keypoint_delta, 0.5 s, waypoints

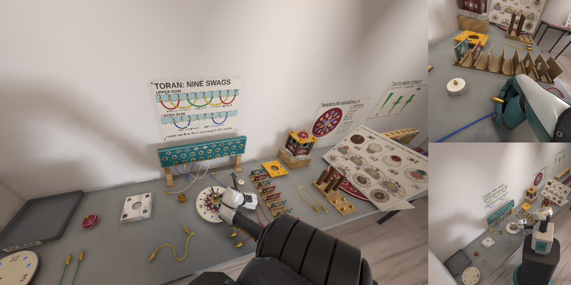R 179 721 464, -2 91 41, 100 0 3, 4, tips 18 33 106, 19 59 108, 6 43 74, -10 40 66, -21 39 60. Base. Head -45 35. Camera 717, 0 58 82, 100 0 0

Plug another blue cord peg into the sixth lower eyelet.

R500501500505500500496500499t501510496i502490494m500500497r500500497l501500497 B500500500
